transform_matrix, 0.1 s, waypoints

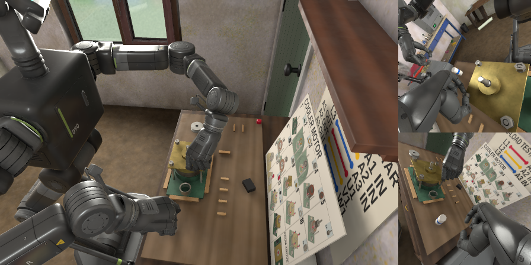R 395 -274 164, -1 0 -100, 81 58 -1, 9, tips 17 30 106, 18 65 108, 6 43 74, -10 40 66, -21 39 59. L 458 -46 104, 10 -7 -99, 59 81 0, 3, tips 18 -34 106, 18 -58 108, 7 -45 62, -10 -42 56, -22 -42 51. Base. Camera 546 -529 744, -13 70 -70, 99 15 -3
right matrix: -0.582 0.813 -0.006 0.395 0.813 0.582 -0.002 -0.274 0.002 -0.006 -1.000 0.164; gripper: 0.009; thumb: 0.017 0.030 0.106; index: 0.018 0.065 0.108; middle: 0.006 0.043 0.074; ring: -0.010 0.040 0.066; little: -0.021 0.039 0.059
left matrix: -0.803 0.587 0.104 0.458 0.582 0.810 -0.074 -0.046 -0.127 0.001 -0.992 0.104; gripper: 0.003; thumb: 0.018 -0.034 0.106; index: 0.018 -0.058 0.108; middle: 0.007 -0.045 0.062; ring: -0.010 -0.042 0.056; little: -0.022 -0.042 0.051
base: 0.000 0.000 0.000

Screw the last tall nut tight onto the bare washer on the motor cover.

right matrix: -0.576 0.818 -0.004 0.395 0.818 0.576 -0.004 -0.274 -0.001 -0.006 -1.000 0.163; gripper: 0.010; ring: -0.010 0.040 0.065
left matrix: -0.348 0.937 0.041 0.454 0.930 0.350 -0.115 -0.046 -0.122 -0.002 -0.993 0.103; gripper: 0.000; thumb: 0.018 -0.040 0.104; index: 0.020 -0.050 0.104; ring: -0.011 -0.042 0.057; little: -0.021 -0.041 0.052
